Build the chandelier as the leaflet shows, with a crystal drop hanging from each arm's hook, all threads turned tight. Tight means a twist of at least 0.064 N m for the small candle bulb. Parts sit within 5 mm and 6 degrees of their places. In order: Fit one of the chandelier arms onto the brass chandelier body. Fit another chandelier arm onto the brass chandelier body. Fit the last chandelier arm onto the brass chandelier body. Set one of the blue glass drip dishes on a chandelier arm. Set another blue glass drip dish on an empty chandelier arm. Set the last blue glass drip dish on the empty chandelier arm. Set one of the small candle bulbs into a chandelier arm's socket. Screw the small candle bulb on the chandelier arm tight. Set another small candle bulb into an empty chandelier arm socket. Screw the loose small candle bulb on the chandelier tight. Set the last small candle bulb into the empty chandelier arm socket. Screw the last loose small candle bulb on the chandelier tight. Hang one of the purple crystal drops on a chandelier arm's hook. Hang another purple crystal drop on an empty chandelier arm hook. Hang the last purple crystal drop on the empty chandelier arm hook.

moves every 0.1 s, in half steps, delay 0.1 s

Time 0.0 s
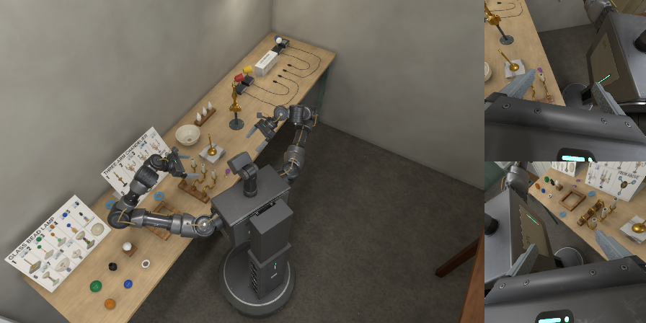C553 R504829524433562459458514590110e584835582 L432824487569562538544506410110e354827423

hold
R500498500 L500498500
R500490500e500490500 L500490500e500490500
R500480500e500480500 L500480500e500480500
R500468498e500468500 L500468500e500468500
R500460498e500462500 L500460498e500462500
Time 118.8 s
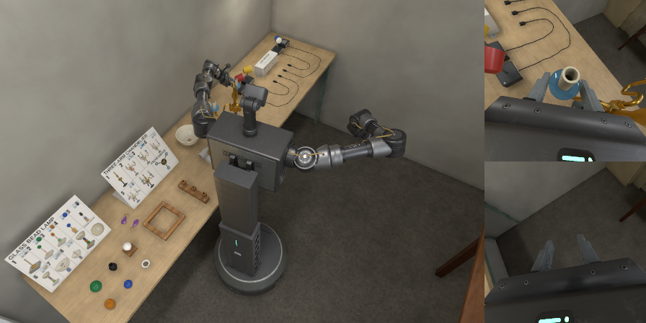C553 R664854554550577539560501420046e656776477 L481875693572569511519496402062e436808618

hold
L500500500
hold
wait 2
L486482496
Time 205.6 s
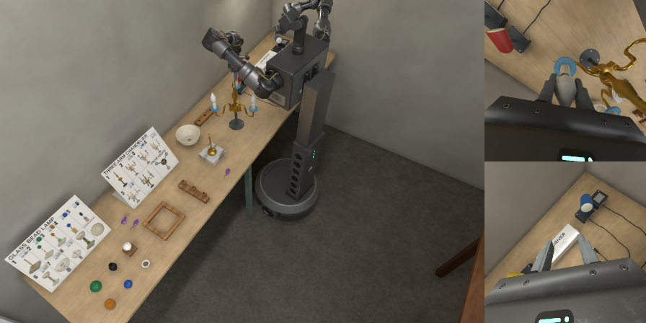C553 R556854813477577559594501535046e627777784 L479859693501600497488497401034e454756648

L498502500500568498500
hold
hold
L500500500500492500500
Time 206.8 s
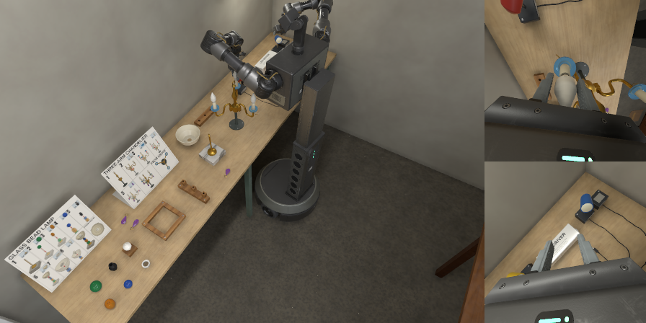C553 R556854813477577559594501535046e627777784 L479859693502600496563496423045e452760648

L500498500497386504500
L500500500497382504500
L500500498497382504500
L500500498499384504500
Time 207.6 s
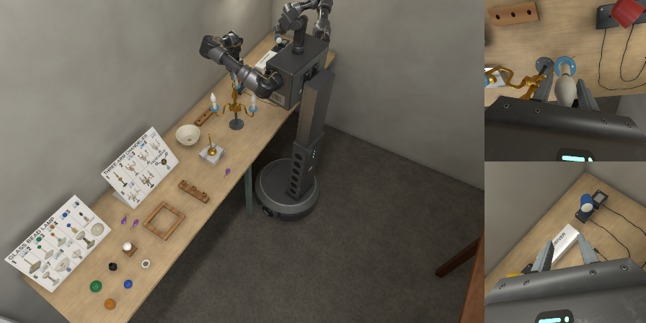C553 R556854813477577559594501535046e627777784 L479859693502600497574501567045e448767647

L500500498497384504500
L500500498497384504500
L500500500499382506500e502496500
L500500500499384504500e508488503
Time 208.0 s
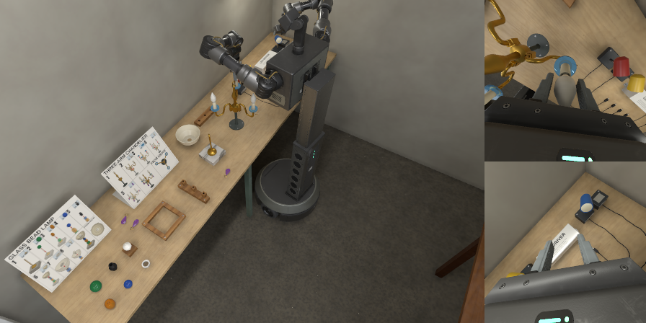C553 R556854813477577559594501535046e627777784 L479859693502600497503503600045e448767647

L500498500497384504500
L500498498497384504500e496508499
L500500500497382504500e502496500
L500500500499384504500
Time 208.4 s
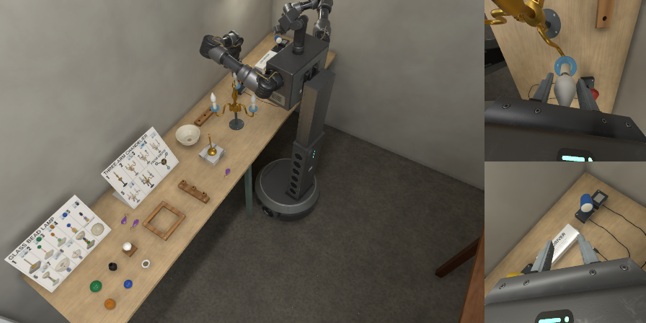C553 R556854813477577559594501535046e627777784 L479859693501600496430503571045e448766647

L500500500499384504500e498506500
L500500498497390504500
L500500498498428502500
L500500500500470500500
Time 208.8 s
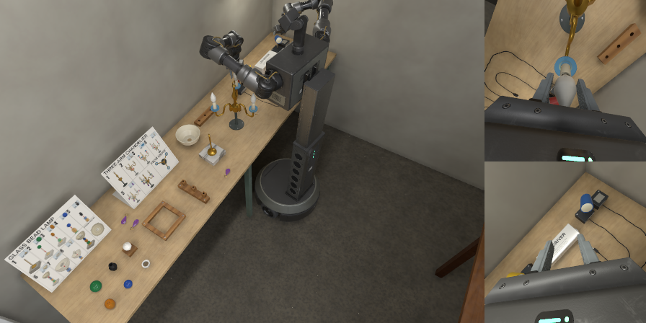C553 R556854813477577559594501535046e627777784 L479859693501600496400501503045e448767647

hold
L500500500500500500497
hold
hold
hold
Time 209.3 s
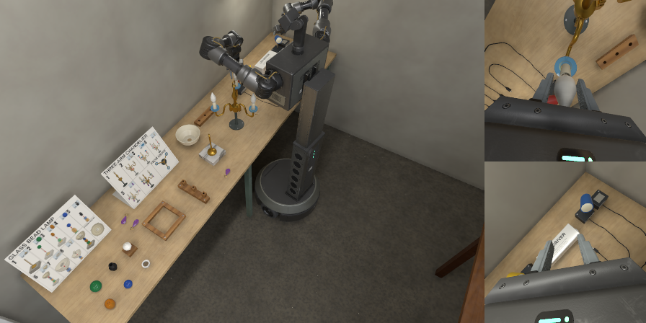C553 R556854813477577559594501535046e627777784 L479859693502600496400501496045e448768647

L500500500500500500497
hold
L500500498500500500497
hold
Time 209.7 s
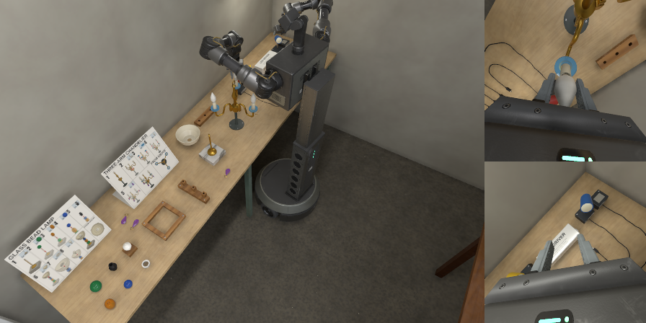C553 R556854813477577559594501535046e627777784 L479859693501600496400501496036e448768647

L500500500500500500497
hold
L500498500500500500497
hold
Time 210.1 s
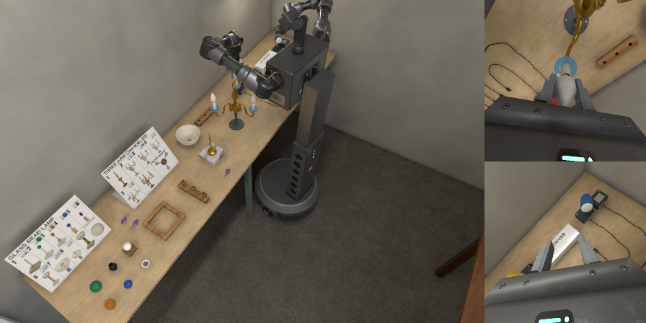C553 R556854813477577559594501535046e627777784 L479859693501600496400501496034e448768647

hold
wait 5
L500498500502544498500
L500498500502590498500e508480501
L500498500503614496500
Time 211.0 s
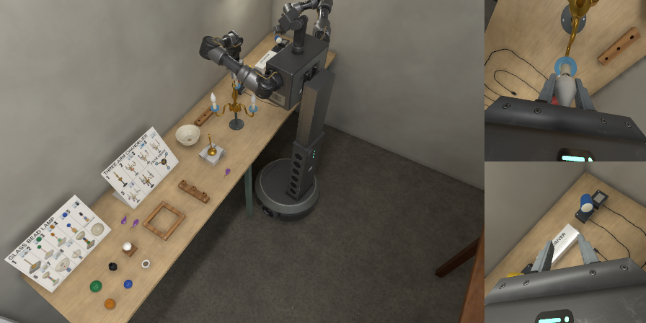C553 R556854813477577559594501535046e627777784 L479859693501600497403502525034e448766647

L502498500501616496500
L500498502501616496500
L500498502503616496500e512480504
L500498502503616496500
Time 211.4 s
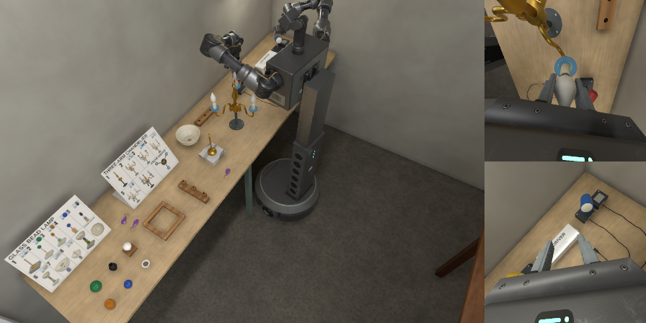C553 R556854813477577559594501535046e627777784 L479859693501600496443504582034e449764647

L502498500503616496500
L502498500503616496500e510480501
L502498502503616496500
L500500502503616496500
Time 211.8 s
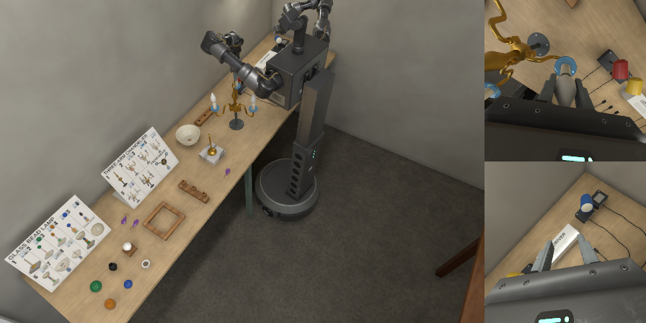C553 R556854813477577559594501535046e627777784 L479859693501600496519504598034e451761648

L500500502503616496500e510482501
L500498500503618496500
L500498500503618494500
L502498500503616494500e512480502
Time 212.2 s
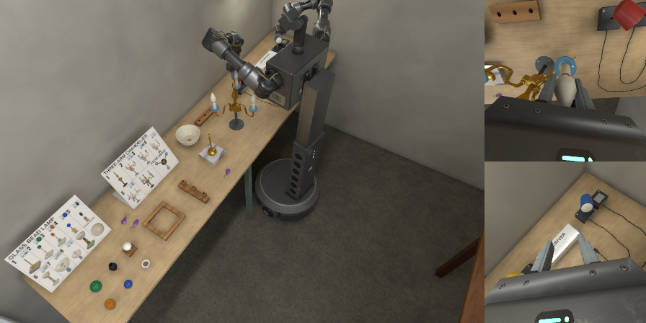C553 R556854813477577559594501535046e627777784 L479859693501600496589501545034e454756648

L500500502503616496500
L502500500503616496500
L502498500501616496500
L500498500501616496500e518480504
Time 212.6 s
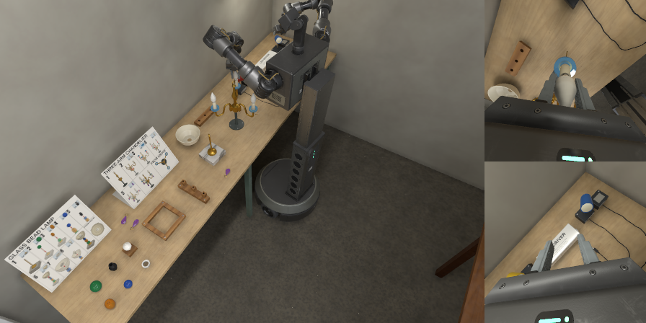C553 R556854813477577559594501535046e627777784 L479859693501600497597498476034e456753649

L500500500501616496500
L500498500503616494500e502496498
L502498500503616494500
L500500500503616494500e500500500
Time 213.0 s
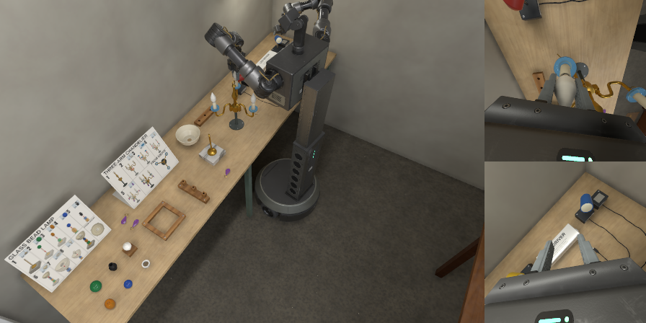C553 R556854813477577559594501535046e627777784 L479859693501600497550496413034e459751650

L500500502501616496500e496506499
L500500500501616496500
L502500500503608496511
L500498500502570498500
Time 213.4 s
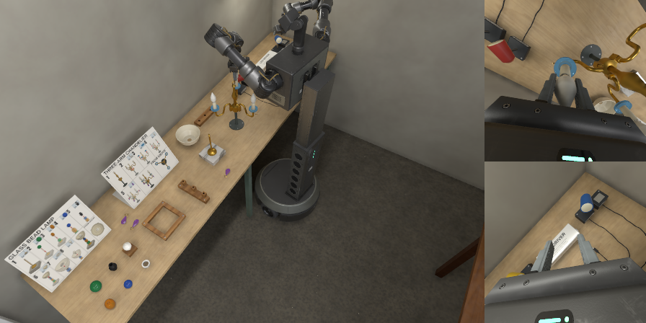C553 R556854813477577559594501535046e627777784 L479859693501600496473497404034e458751650

L500498500500530500500
L500498500500506500500
L500500500500494500500
L500500500500456500500
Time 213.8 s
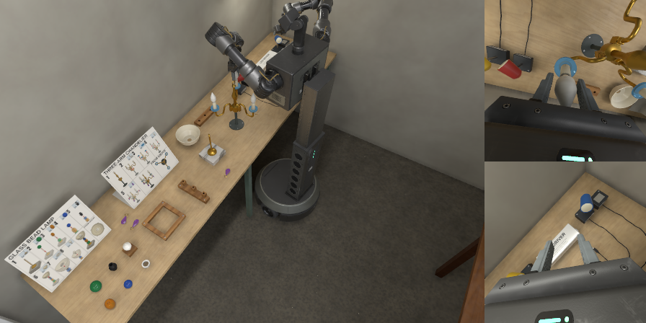C553 R556854813477577559594501535046e627777784 L479859693501600497453497412045e459750650

L500502500500414502500
L500500498499390504500
L500500498497384504500e488514498
L500500498497386504500
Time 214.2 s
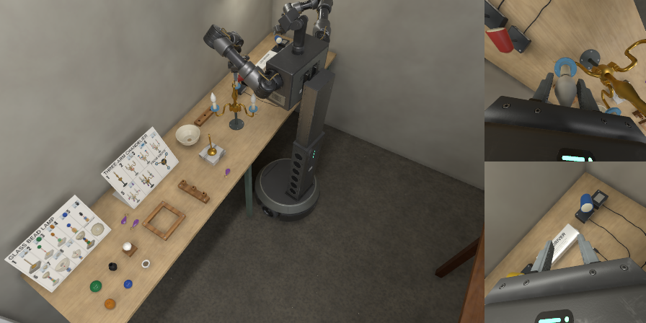C553 R556854813477577559594501535046e627777784 L479859693501600497509497400045e457753649

L500500500497384504500
L500500500499384504500
L500500500499384504500
L500500500499384504500e492512497
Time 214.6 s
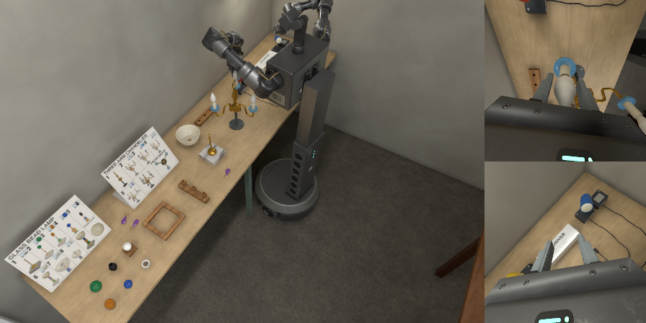C553 R556854813477577559594501535046e627777784 L479859693502600497578497437045e454756648

L498500500497386504500
L500498500497386504500
L500500500497386504500
L500500500497384506500
